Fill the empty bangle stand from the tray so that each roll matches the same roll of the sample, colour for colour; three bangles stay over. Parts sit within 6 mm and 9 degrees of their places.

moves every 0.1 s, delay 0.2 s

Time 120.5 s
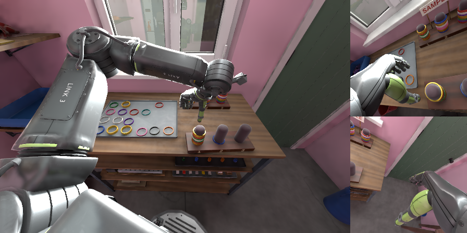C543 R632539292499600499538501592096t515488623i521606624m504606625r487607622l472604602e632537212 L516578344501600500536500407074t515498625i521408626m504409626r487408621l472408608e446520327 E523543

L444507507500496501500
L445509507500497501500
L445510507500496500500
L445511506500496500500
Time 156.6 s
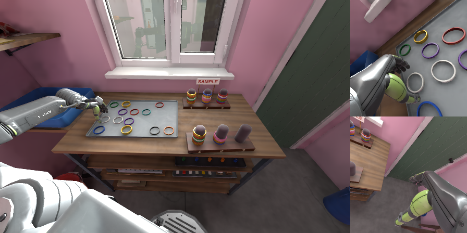C543 R632538292500600499538501592096t515488623i521606624m504606625r487607622l472604602e633537211 L394617378500600500506500400073t515498625i521409626m504409625r487409622l472409608e379557281 E523543

L501505500t500497500i500504500m500505500r500504500l500506500
Lt500497500i500504500m500505500r500504500l500505500
Lt500497500i500504500m500505500r500505500l500505500
Lt500496500i500504500m500505500r500505500l500506500
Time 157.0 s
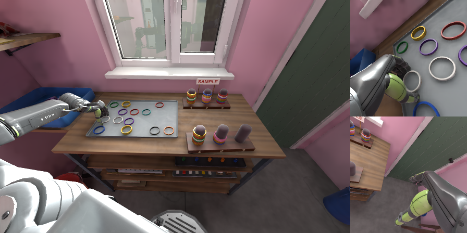C543 R632538292500600499538501592096t515488623i521606624m504606625r487607622l472604602e633537211 L394621378500600500506500400062t515493625i521415626m504416625r488415622l472420609e379556281 E523543

L500500499i500504500m500505500r500505500
L501497498t500496500i500505500m500505500r500505500l500505500
L504489497t500501500m501500500r500505500l500505500
L510480496i500505500m500499500r500506500l500505500
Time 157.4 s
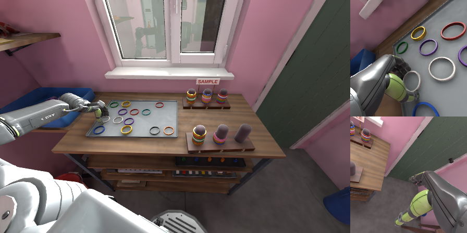C543 R632538292500600499538501592096t515488623i521606624m504606625r487607622l472604602e633537211 L394621378500600500506500400055t515490625i521419626m504421625r488421622l472426609e379556281 E523543

L524473492t500497500i500501500m500501500l500496500
L537470487t500491499i500502499m500503499
L545473485t500486499i500504499m500504499e501503500
L549477484500499500500i500506499m500504499
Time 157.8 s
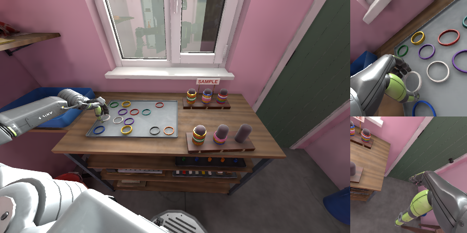C543 R632538292500600499538501592096t515488623i521606624m504606625r487607622l472604602e633537211 L401612375500600500506500400055t515491625i521421626m504421625r488427622l472428609e378556279 E523543

L550480484t500488499i500508499m500506499r500501500l500502500
L550484483499498499500t501488499
L551485483499498499500
L552486484499498500500
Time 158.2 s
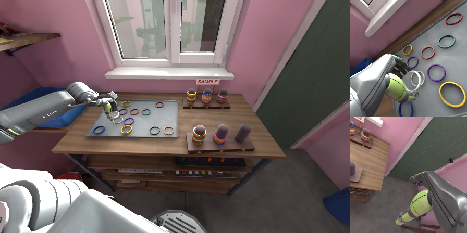C543 R632538292500600499538501592096t515488623i521606624m504606625r487607622l472604602e633537211 L419604370499600501508501400052t515489624i521421625m504421625r488427622l472425609e379557281 E523543

L552487484499497500500
L552488485500497500500
L552489485500497500500e523482536
L552490485499497500500
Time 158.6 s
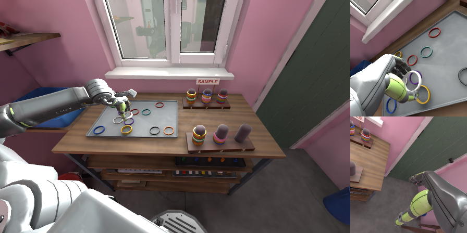C543 R632538292500600499538501592096t515488623i521606624m504606625r487607622l472604602e633537211 L444597362500600500512500401052t516489624i521421625m504422625r488428622l472427609e385551295 E523543

L552490486499497500500
L552492485499497500500
L553492485500497500500
L552493486500497500500
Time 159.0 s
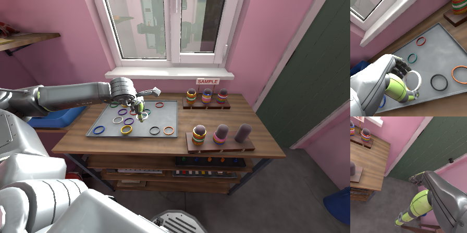C543 R632538292500600499538501592096t515488623i521606624m504606625r487607622l472604602e633537211 L467593356500600500517500401052t516489624i521421625m504422625r488428622l472427609e399542312 E523543

L553493487500497500500
L553494487500496500500e557482527
L553495487500497500500
L553495487500497500500
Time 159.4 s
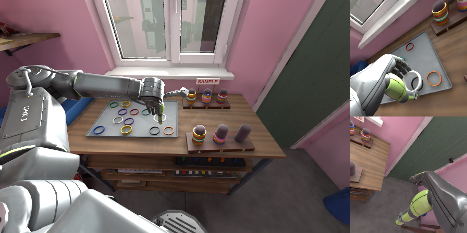C543 R632538292500600499538501592096t515488623i521606624m504606625r487607622l472604602e633537211 L489591350500600500522500402052t516489624i521421625m504422625r488428622l472427609e422535326 E523543

L552496488500497499500
L553496489500497499500
L552496489e559493502
L553497489500498500500e560486495
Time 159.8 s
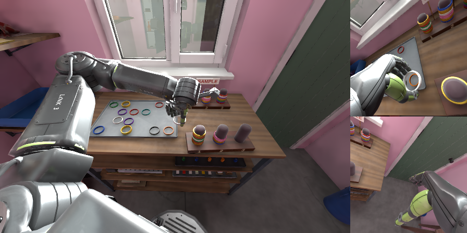C543 R632538292499600499538501592096t515488623i521606624m504606625r487607622l472604602e632537211 L512589345500600500526500404052t516489624i521421625m504422625r488428622l472427609e447531332 E523543

L553498491501497499500e559488490
L553499491
L551499492500499499500
L548499493
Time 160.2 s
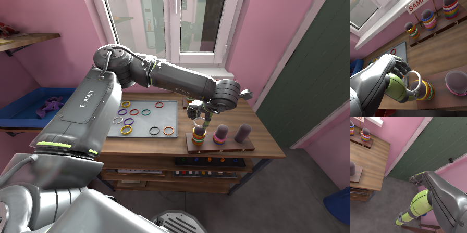C543 R632539292499600499538501592096t515488623i521606624m504606625r487607622l472604602e632537211 L536589341500600500530500405052t516489624i521421625m504422625r488428622l472427609e472528328 E523543

L536500495
L523500497
L510499498
L502499499
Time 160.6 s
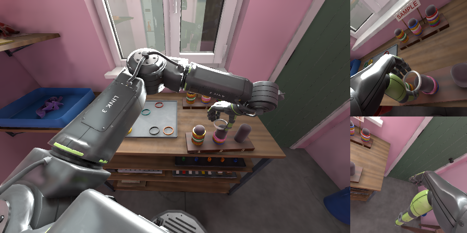C543 R632538292499600499538501592096t515488623i521606624m504606625r487607622l472604602e632537211 L553589339500600499531500405052t516489624i521421625m504422625r488428622l472427609e485530324 E523543

hold
hold
hold
hold
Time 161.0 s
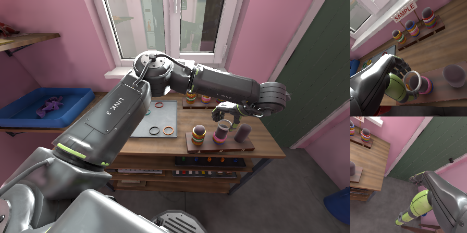C543 R632538292499600499538501592096t515488623i521606624m504606625r487607622l472604602e632537211 L556589338500600500531500405052t516489624i521421625m504422625r488428622l472427609e488530323 E523543

L497499500
hold
L497498500
L498498499
hold
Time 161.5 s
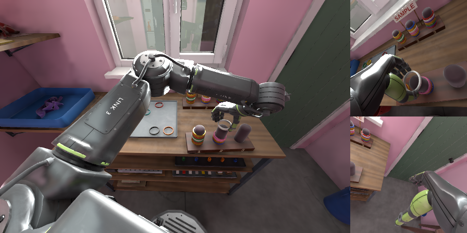C543 R632538292499600499538501592096t515488623i521606624m504606625r487607622l472604602e632537211 L556589339500600500531500405052t516489624i521421625m504422625r488428622l472427609e488530323 E523543

hold
L498504500
L498510501
L498520500
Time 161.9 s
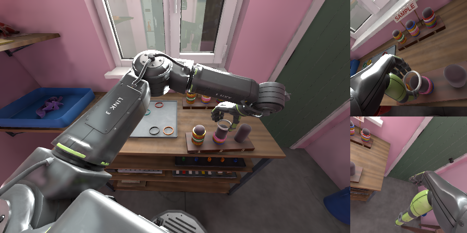C543 R632538292499600499538501592096t515488623i521606624m504606625r487607622l472604602e632537211 L556589338500600500531500405052t516489624i521421625m504422625r488428622l472427609e488530323 E523543

L499526499
L499527499
L498524500
L499517499
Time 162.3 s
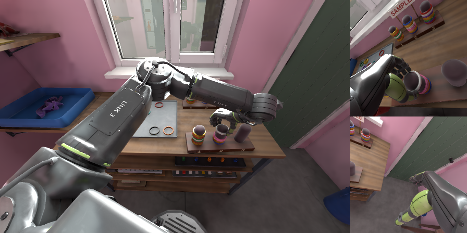C543 R632538292499600499538501592096t515488623i521606624m504606625r487607622l472604602e632537211 L556600339500600500531500405052t516489624i521421625m504422625r488428622l472427609e489536324 E523543

L499511499
hold
hold
hold
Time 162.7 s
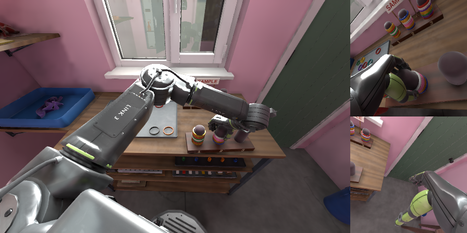C543 R632538292499600499538501592096t515488623i521606624m504606625r487607622l472604602e632537211 L556605339500600500531500405052t516489624i521421625m504422625r488428622l472427609e489539325 E523543

Lt500491500i499506500m501504500
Lt500497500i500502500m500501500
L499498499t500501500i500499500m500499500r500499500l500499500
L499496499t500503500i500496500m500497500r500496500l500496500
L499488500t500505500i500495500m500495500r500494500l500494500
L498477500t500510500i500488500m500487500r500486501l501483499
L495462501t500507500i500491500m500489500r500486500
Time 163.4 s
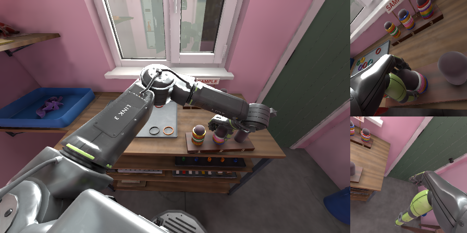C543 R632538292499600499538501592096t515488623i521606624m504606625r487607622l472604602e632537211 L556604339500600500530500405057t516491625i521419625m504420625r488426622l472424609e489538325 E523543

L491451504t500503500r500487499
L481450510500499500500m500498500
L470456516l500499500
L460467521500498501500
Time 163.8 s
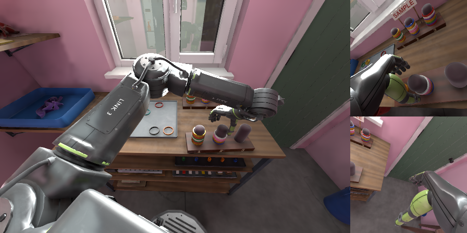C543 R632538292499600499538501592096t515488623i521606624m504606625r487607622l472604602e632537211 L553588340501600500531500405075t515499625i521409625m504409625r488410622l473409608e483528324 E523543

L455476524500497501500l500499500e460482505
L452483526500496500500l500499500e458482502
L451488526500496500500e456488502
L450493526500496500500
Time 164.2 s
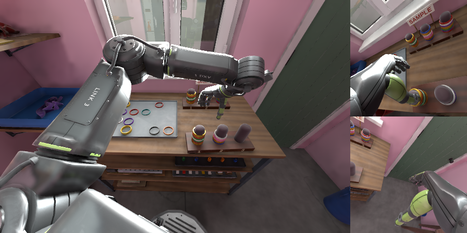C543 R632538292499600499538501592096t515488623i521606624m504606625r487607622l472604602e632537211 L539576348500600500533500406074t515498625i521409625m504408625r488408621l473408608e471522326 E523543

L449496527500495500500
L450500526500495500500
L449502527500495500500
L449504527500495501500
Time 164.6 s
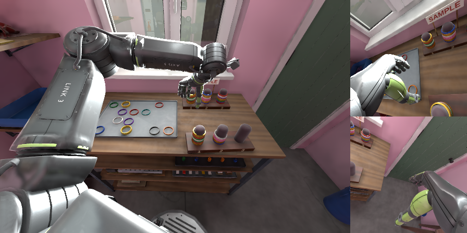C543 R632538292499600499538501592096t515488623i521606624m504606625r487607622l472604602e632537211 L518572359500600500539500408074t515498625i521409625m504408625r488408621l473408608e451519327 E523543

L450506526500495501500
L450508526500495500500
L450510526501495500500
L450512526501494500500
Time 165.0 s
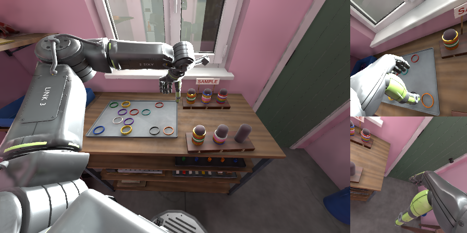C543 R632538292499600499538501592096t515488623i521606624m504606625r487607622l472604602e632537211 L494575372500600500547500412074t515498625i521409625m504408625r488408621l473408608e431525326 E523543

L452513526500494500500
L452514526500494500500
L452515525501495500500
L451516525501495500500
